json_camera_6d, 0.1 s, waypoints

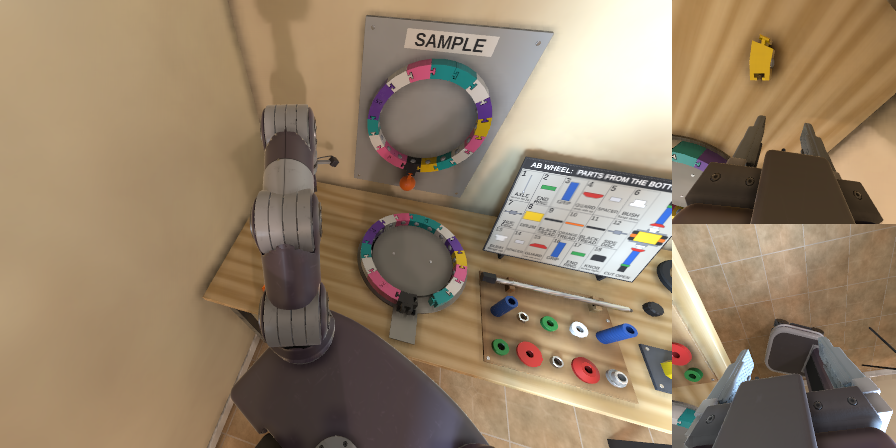R 456 488 460, 0 58 81, -25 79 -56, 94. L -89 -92 898, 0 58 81, -15 -80 58, 51. Base. Head 40 54. Camera 1495, 0 -59 -81
{"right": {"position": [0.456, 0.488, 0.460], "rotation": [0.967, 0.205, -0.152, -0.255, 0.786, -0.563], "gripper": 0.094}, "left": {"position": [-0.089, -0.092, 0.898], "rotation": [-0.988, 0.126, -0.090, -0.155, -0.802, 0.576], "gripper": 0.051}, "base": [0.000, 0.000, 0.000], "head": [0.698, 0.943]}

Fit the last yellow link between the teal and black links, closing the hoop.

{"right": {"position": [0.456, 0.488, 0.460], "rotation": [0.969, 0.199, -0.148, -0.248, 0.787, -0.565], "gripper": 0.094}, "left": {"position": [-0.090, -0.092, 0.898], "rotation": [-0.988, 0.125, -0.091, -0.155, -0.802, 0.578], "gripper": 0.051}, "base": [-0.024, 0.003, -0.001], "head": [0.695, 0.942]}
